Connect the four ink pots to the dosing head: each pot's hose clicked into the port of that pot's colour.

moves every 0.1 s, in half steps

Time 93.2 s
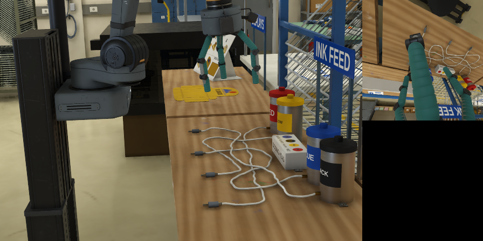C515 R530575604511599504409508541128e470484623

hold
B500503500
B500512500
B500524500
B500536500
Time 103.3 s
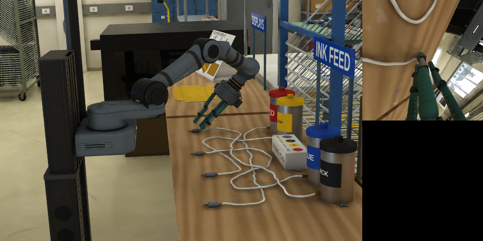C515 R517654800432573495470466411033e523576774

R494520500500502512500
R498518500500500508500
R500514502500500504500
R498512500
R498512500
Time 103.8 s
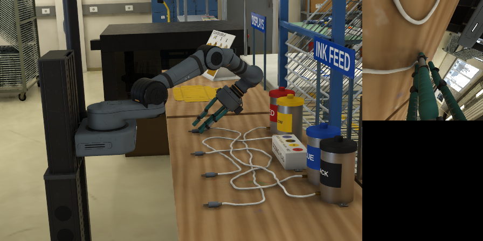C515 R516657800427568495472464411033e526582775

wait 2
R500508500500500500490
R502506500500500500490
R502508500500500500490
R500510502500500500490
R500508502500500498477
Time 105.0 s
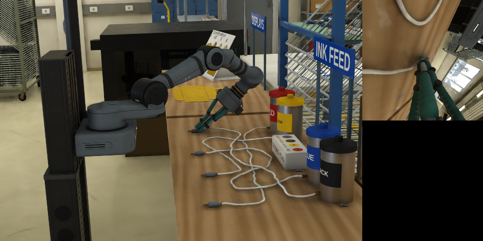C515 R516658800427568495471463411012e526582775

R508448486500500492500
R515434472502500484500e477436460
R519434458502500476500
R523442450501500470500
R529448445501500464500
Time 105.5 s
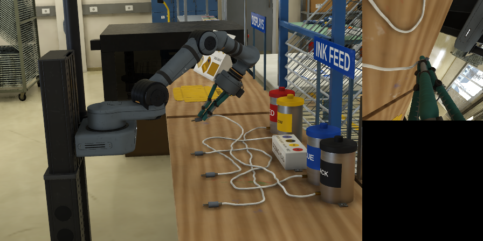C515 R520643792441580497465471411012e518564764

R531454439501498464500
R537458431501500464500
R541462427501500464500
R545464425501500464500
R547466423501500464500
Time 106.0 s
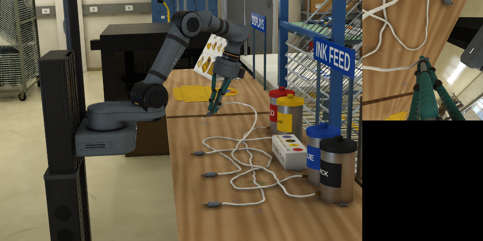C515 R530631774472596499457486411012e503546745

R552470417501500464500
R554474415501500464500
R556478415501500462500
R556482417501500462500
R558484417501500462500
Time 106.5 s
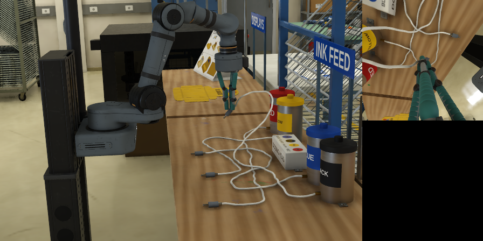C515 R545625751506600500456503410012e488539727

R562488417501502464500
R564492419501502464500
R563494423501500462500
R563498429501500462500
R565502431503500462500
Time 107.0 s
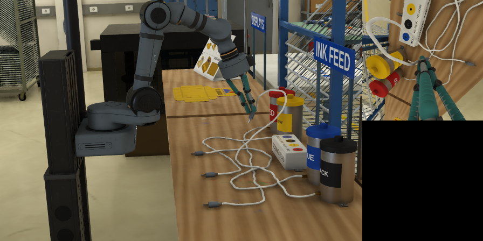C515 R562623729540592502459519411012e479537714

R565508437503500462500
R567512441501500462500
R569516451501500466500
R571520459501500472500
R563524469502502484500
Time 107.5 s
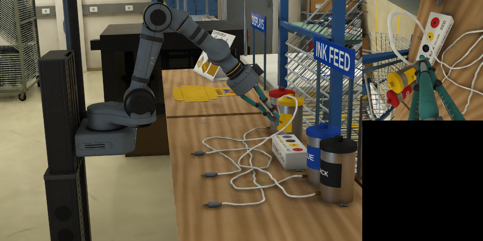C515 R580626715566575504467533411012e483538708

R554524481
R540520491500500498500
R526514498
R510506500
R502502500
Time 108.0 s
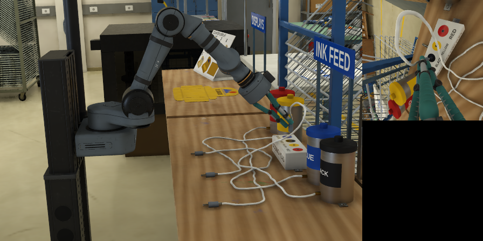C515 R589631712568573504468534412012e491542706

hold
hold
R502508504500500498500
R502516506
R500518504498500498500
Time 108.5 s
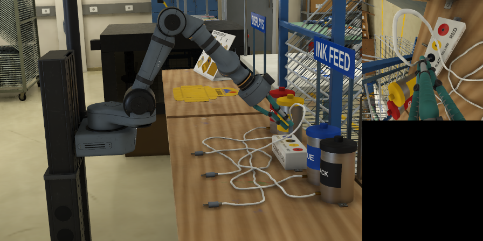C515 R589633713569573504469535412012e493542708

R498516502
R500514500
R500514498
R500516498
R498516498
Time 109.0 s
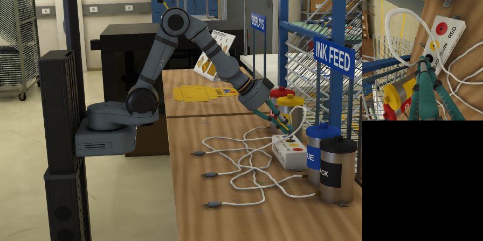C515 R589637713569572503469534411012e496542710

R498512500
hold
hold
R498518500
R498528500
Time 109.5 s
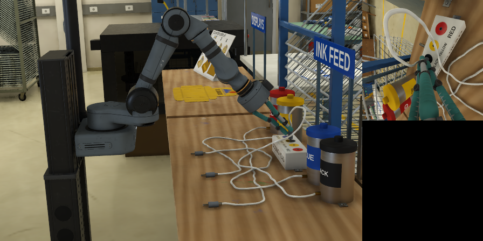C515 R589638713570571503469534411012e497542710

R498534498e522506510
R496536498
R496546498
R496552498
R496550498
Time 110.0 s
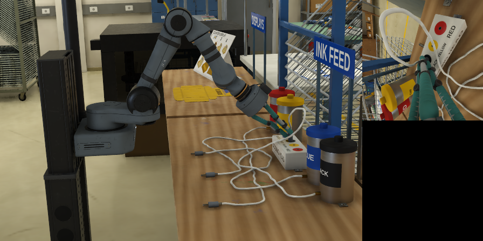C515 R589640713573568504471536411012e500543712

R496544498
R498532500
R500518500
R502506500
R502496500
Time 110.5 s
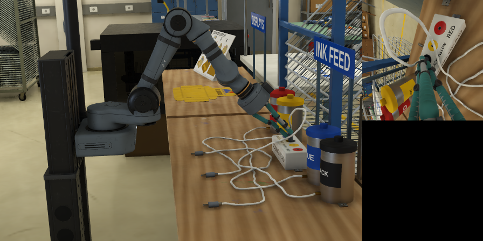C515 R589639713569572503469534411012e498543712

R500494500
hold
hold
R500494500500500498522
R498492500
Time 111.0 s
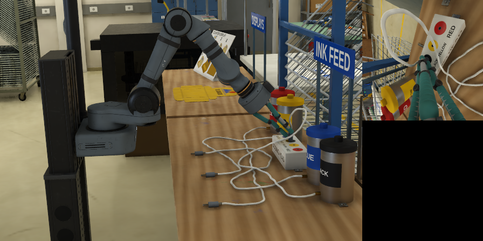C515 R589639713569572503469534411016e498543711

R496494500
R494496500
R488490500
R476480500500500502500
R456470503500500508500
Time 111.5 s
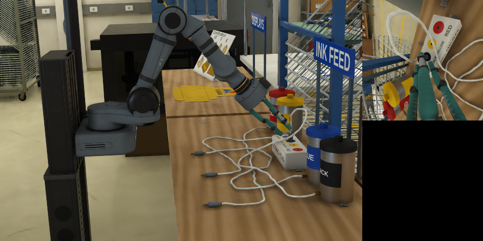C515 R585635713568573503468534411034e494541711

R440464503498500514500
R436470503498500524500
R438480509499500534500
R442490513499500540500
R446494517499498540500
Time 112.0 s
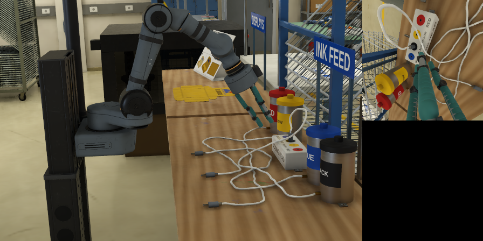C515 R569628714547588501460522411034e481538706

R446498519499498540500
R446502515497500540500
R446506513497500540500
R448510515497498540500
R446512515497500540500
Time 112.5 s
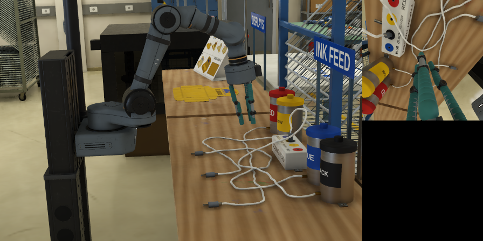C515 R555629719513599499456505410034e488540710

R448516513497500538500
R450518513497500538500
R450522513497500540500
R452524515499500540500
R452526515499500540500
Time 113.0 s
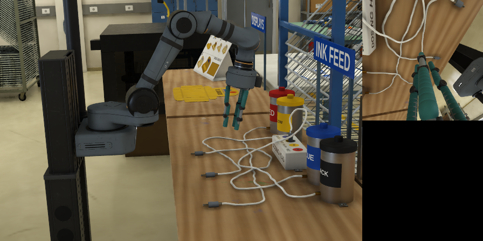C515 R540635723473596497458486410034e504547716

R456526513497500538500
R458528513497498536500
R460530511497498538500
R464530507497500538500
R470528507499500536500
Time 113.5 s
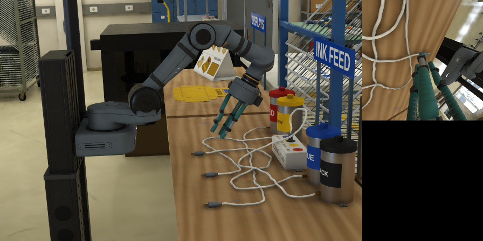C515 R530643725442581495466471411034e520558722

R472528507499500532500
R474530504498500526500
R476530504498500520500
R480524502498500512500
R486518500500500506500
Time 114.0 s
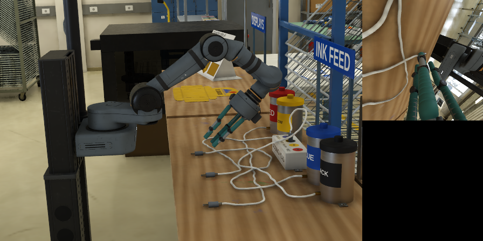C515 R524649726430571494472465411034e526566724

R492510498
hold
hold
hold
R490504502498500502500
R480508502498498504500
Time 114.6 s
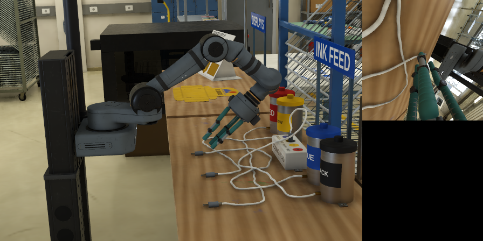C515 R523651726429570494472464411034e527567724

R472518503500496508500
R470526503500494512500
R478528502498496512500
R490526502498496508500
R498518500
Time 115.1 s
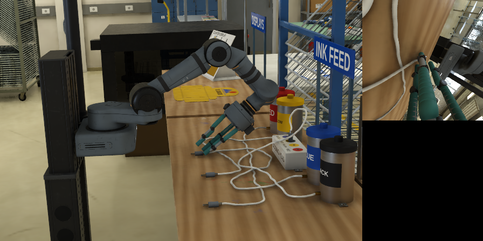C515 R517657727423564491479461410034e530572726

R500512500
R500508500500500500500
hold
hold
R502506498500500498490
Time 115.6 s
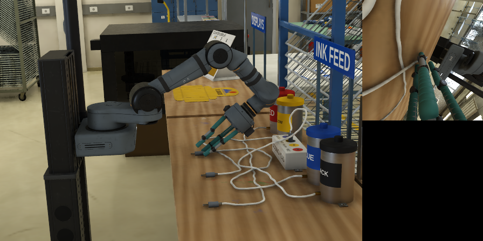C515 R517657727423563490479461410034e530573727

R502504498500500498490
R502508498500500498490
R502508498500500500471
R500506496
R500506498
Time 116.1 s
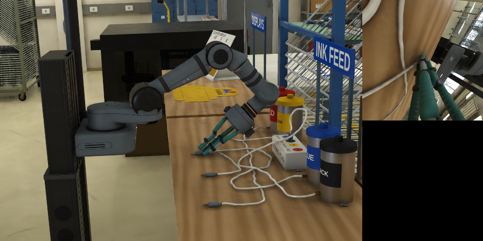C515 R517658727423563491479461410014e531573727

hold
hold
R500488500
R502470500500500498500
R506448500500500492500
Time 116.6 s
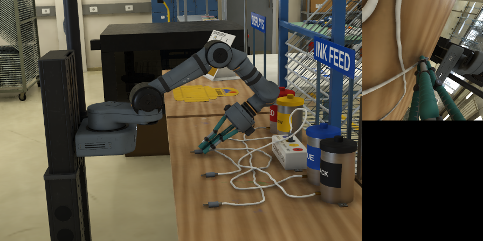C515 R518656727423564490479461410012e530571727

R512434500502500484500
R518434500502500474500
R522442498501500468500
R526450498501500466500
R530456499503500466500
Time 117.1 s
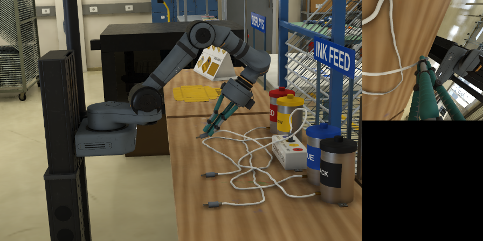C515 R523640726442581491470469410012e514553723

R536460499503502464500
R538462497501502464500
R540466497503500464500
R544470499503500464500
R548474499503502464500
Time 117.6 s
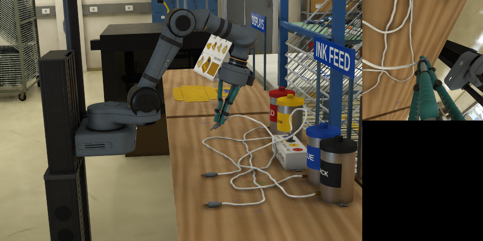C515 R534629726475597494460485410012e496542718

R552476499503502464500
R552478497503500464500
R554482497503500462500
R556486499503500462500e460490479
R558488499503502462500
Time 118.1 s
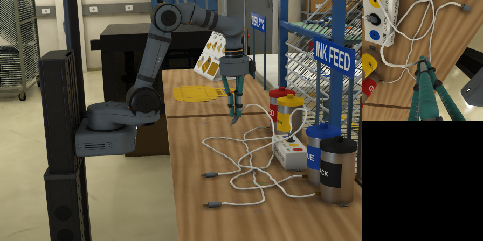C515 R548624725506600497457499410012e487539715

R558492497505502464500
R560494499505500462500
R560500499505500462500
R562502499505502462500
R562506499505502462500
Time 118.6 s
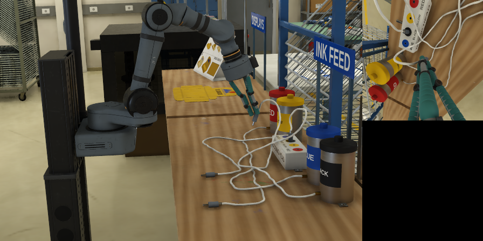C515 R566624725543591501460520411012e480537711

R564510499503500462500
R568518501503500466500
R570524501503500472500
R566526503502500482500
R554526503
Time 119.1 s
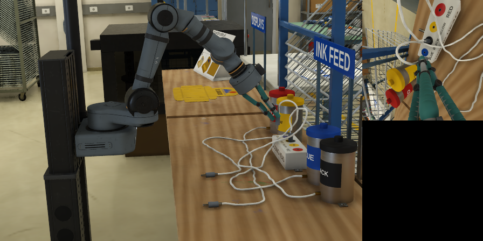C515 R583629725563578503466531411012e490540714

R538518501500500498500
R524512498
R510506496
hold
hold
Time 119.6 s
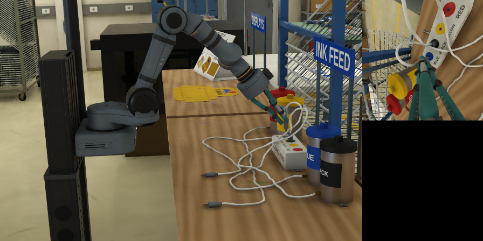C515 R587631725563577503466532411012e493541715

R500500500
hold
R504506500
R506512500
R506512500
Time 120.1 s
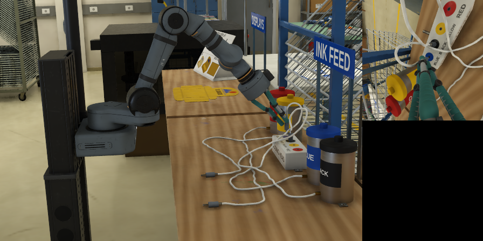C515 R588633725563578503466531411012e494541715

R504512500498500500500
R502512500
R502512500
R502514498
R500516498
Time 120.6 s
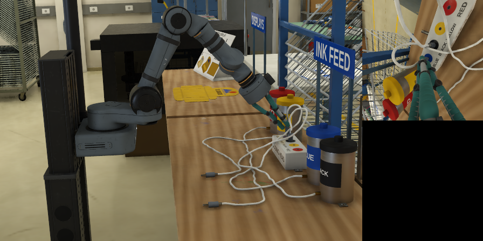C515 R589636725563578503466531411012e497542718

R498512500
hold
hold
hold
R502516496
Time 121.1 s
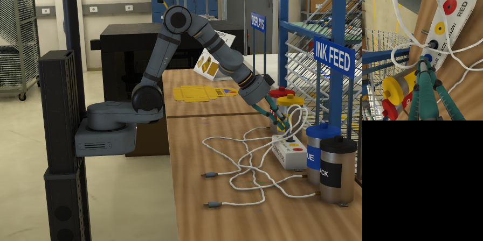C515 R589637725564577503466531411012e497541720

R500524496
R498528498e519504538
R496532498e521506540
R496540496e523510530
R496544496e524514518
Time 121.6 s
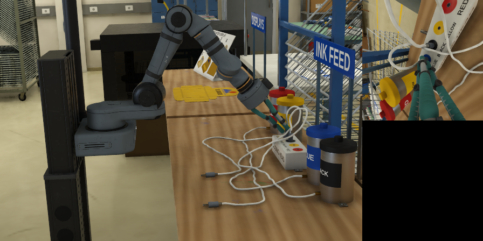C515 R588639725566575503468532411011e500542728

R496542496e522512508
R496540496e518510500
R498528498e510504490
R500514498e502500476
R502504500
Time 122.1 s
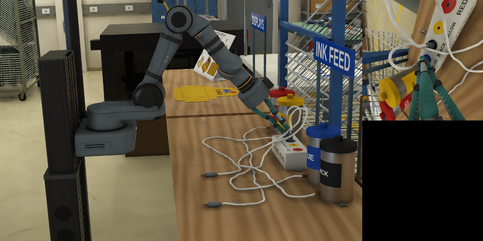C515 R588639725564577503466531411011e500541727

R502494500
R500494500
hold
hold
hold
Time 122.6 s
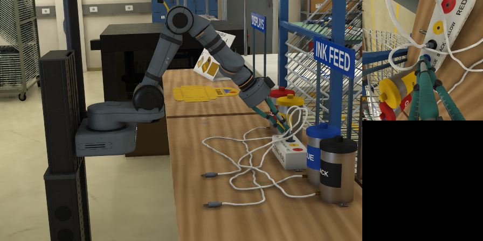C515 R588639725563578502466530411012e499542722

R500492500500500498522
R498490500e494500486
R496490500e490500480
R494494496e492500482
R490488498e484496478
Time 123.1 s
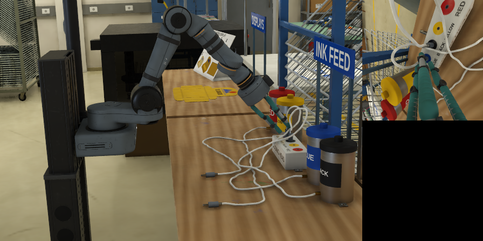C515 R588637725563577502466531411034e497541719

R482480496500500502500e471496471
R466470487500500506500
R454468481500498510500
R447472473498498516500
R445478465499498528500
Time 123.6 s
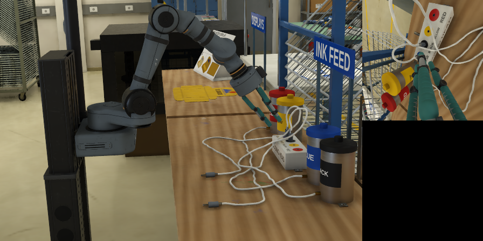C515 R577629720556583501463526411034e486540710

R447486461497498536500
R449490457497498538500
R449496449497500538500
R449502445497500538500
R449508439497500540500
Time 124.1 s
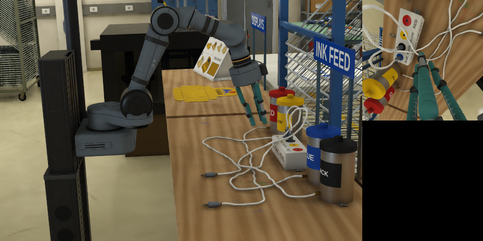C515 R563627707525597500458511410034e487540705

R451512437495500538500
R451516437495500538500
R451520435495500538500
R451524435495500540500
R453528435495498540500
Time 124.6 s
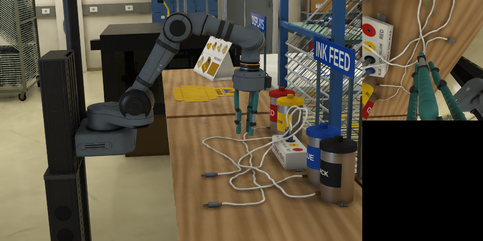C515 R550632691490599497458493409034e499546700

R455530439495498538500
R457532443495500538500
R461532447495500538500
R463534453495500538500
R465534459497498536500
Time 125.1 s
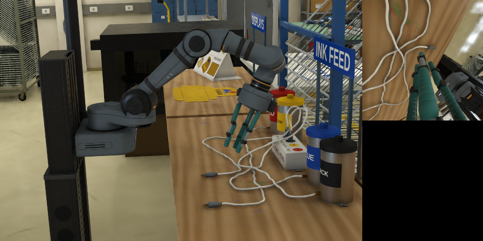C515 R539641677456590495464477409034e514558695

R469532467497498532500
R471532473497500528500
R476532478496500524500
R480528484498498516500
R486522490498498508500
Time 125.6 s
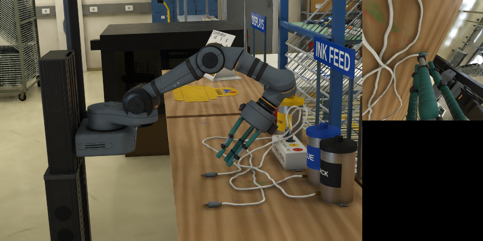C515 R532649671438578493471469409034e525571692

R490514494
R496506498500500500500
hold
hold
hold
R490504500500500504500
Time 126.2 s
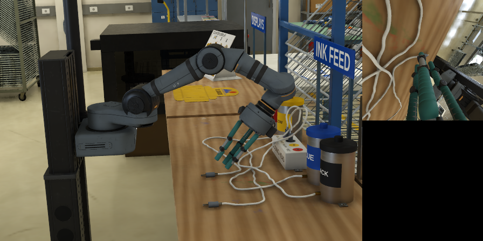C515 R531650671437578493471468410034e525571691

R480508500498500508500
R474514500498498514500
R472518501498498518500
R478520500498498520500
R486520500496500518500
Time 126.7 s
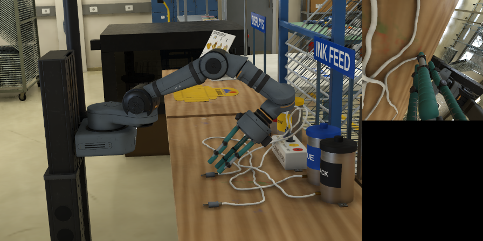C515 R525654671428569491477464410034e528576692

R492518502498500514500
R496516502498500508500
R500514500500500504500
R500512500
R500508500500498500500
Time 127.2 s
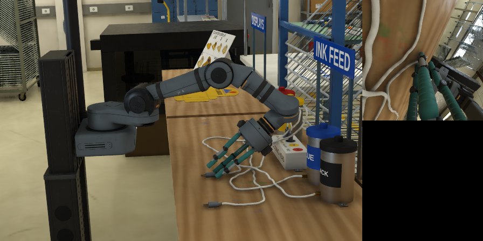C515 R524657671423563490480461410034e531583692

hold
hold
R502506498500500500490
R504504498500500500490
R504506498500500498490
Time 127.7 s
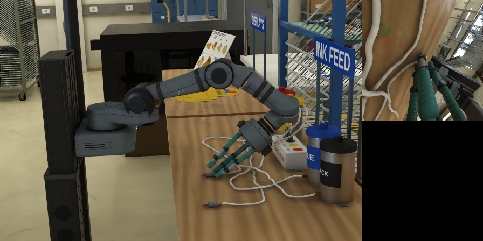C515 R524657671423562490480461410029e532584693

R502508498500500498471
R500506498
hold
hold
hold
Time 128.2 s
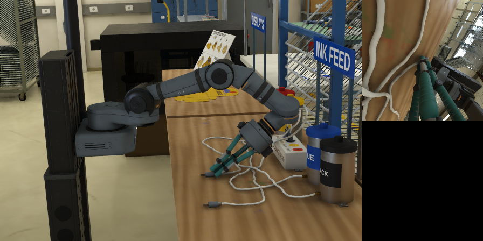C515 R524658671423563490480461410012e532584693

hold
hold
R500486500
R502470500
R506450506502500492500
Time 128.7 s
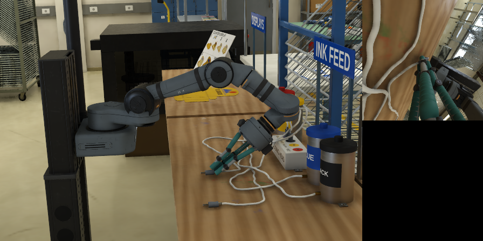C515 R525655671423563490480461410012e531582693

R512434510502500484500
R516434514502500474500
R518442516501500468500
R522450518501502466500e438430501
R526456520503502464500
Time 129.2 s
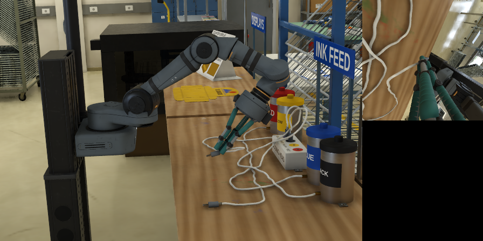C515 R529639675441581490471468410012e518562695

R528460521505502464500
R532462523505502464500
R536464525503502464500
R538470525503502464500
R542474525503500464500
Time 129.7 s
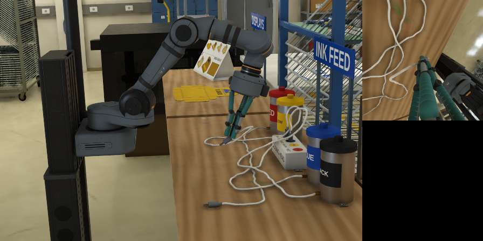C515 R538630681472596494461483410012e502548697

R544476525503500464500
R547478527503502464500
R547482527505502462500
R551484527505500462500
R551488527505500462500
